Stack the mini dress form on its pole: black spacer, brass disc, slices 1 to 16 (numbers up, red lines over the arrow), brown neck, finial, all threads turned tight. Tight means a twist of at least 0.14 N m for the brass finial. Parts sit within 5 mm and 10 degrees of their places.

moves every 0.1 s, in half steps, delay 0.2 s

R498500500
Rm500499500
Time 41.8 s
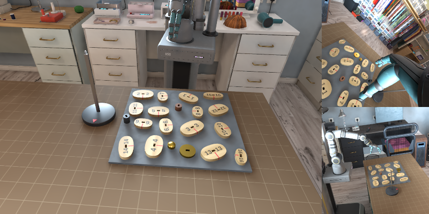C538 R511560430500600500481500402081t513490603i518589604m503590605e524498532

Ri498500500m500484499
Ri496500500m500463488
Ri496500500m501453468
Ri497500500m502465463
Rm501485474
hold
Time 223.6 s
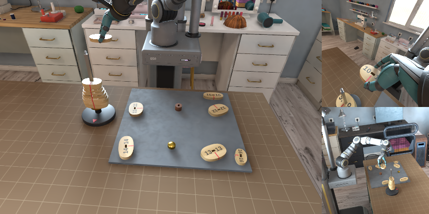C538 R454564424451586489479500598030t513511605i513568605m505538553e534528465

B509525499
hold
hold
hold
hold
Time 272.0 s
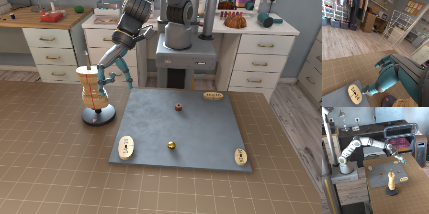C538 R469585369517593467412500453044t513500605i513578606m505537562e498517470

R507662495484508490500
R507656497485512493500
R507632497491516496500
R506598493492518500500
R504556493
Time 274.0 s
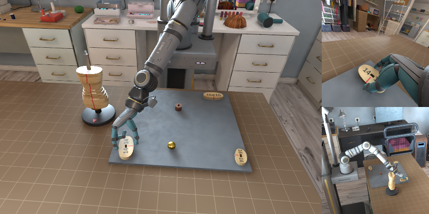C538 R471632367518587453407500464036t513506605i513573605m505537562e523544449

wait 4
R498500502
hold
hold
hold
R498502500t500505500i500496500
Rt500510500i500490500
Rt500504500i500497500
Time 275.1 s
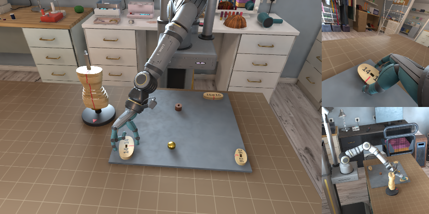C538 R471633367518587453407500464039t513504604i513574605m505537562e524544449

R500502500t500508500i500493500m500500499
Rt501513499i501487499m500500497
R500498500t501517498i501483498
R500480500m500500497
R500458502500504500500t500518498i501483498m500500497
R493422513500518500500
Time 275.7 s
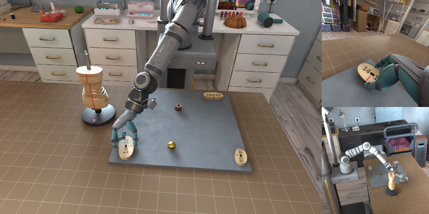C538 R471633367518587453407500464029t513511604i513568605m505537559e524544449

R489394524500536500500m500500497
R483370533500554500500i502482497e478396555
R483358539500566500500e481400559
R483352543500572500500m500500498
R480350547502574500500
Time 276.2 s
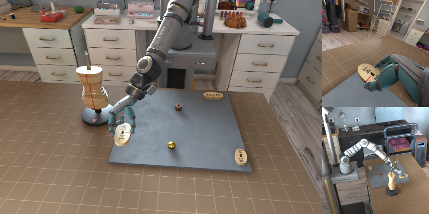C538 R469614371507586450401500486029t512511605i513568605m505537556e521529456

R480348547502576500500
R480348547502576498500t502517497m500501498
R482350547500578498500
R479352551500580498500
R472364564500584498500
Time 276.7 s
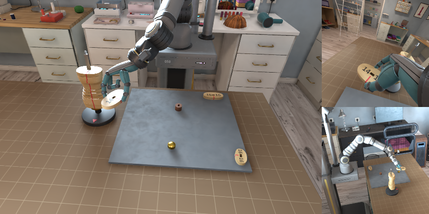C538 R464589379485586452404500529029t512511605i513568605m505537553e520519463

R463378578502588500500
R450408600502590500500
R441440614502588500500
R432472627502586500500
R428492628502580500500
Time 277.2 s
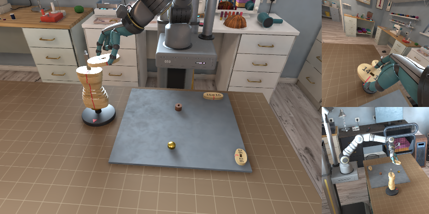C538 R457565393463586466434500575030t513511604i513568605m505538552e519518464

R437502615500568500500
R447506595500556500500
R466504562500536500500
R480504535
R491502512502508500500
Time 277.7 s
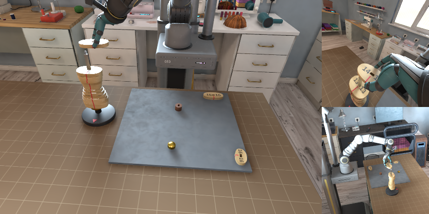C538 R445564415452586486474501597030t513511604i513568605m505538552e514518465

hold
hold
hold
R489500485500504500500
R480504471500506500500
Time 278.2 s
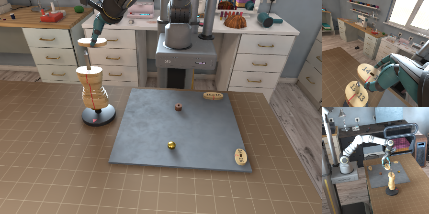C538 R443564418451587490480500598030t513511604i513568605m505538552e513518465

R472506457500508500500
R471510455500506500500
R478510467500504500500
R488512481
R493512492
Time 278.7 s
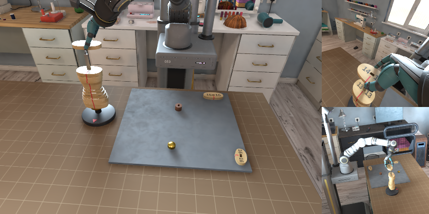C538 R439565411451587492484500599030t513511604i513568605m505538552e507527458

R498512498
R498514500
R500514500
hold
hold
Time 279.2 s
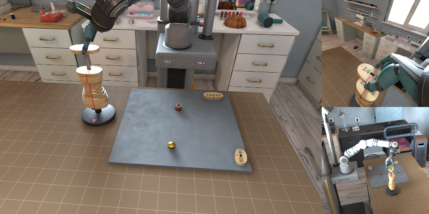C538 R439568410451587492484500599030t513511604i513568605m505538552e506529457

hold
hold
R500504500
R500510500
R500516500
R500518500
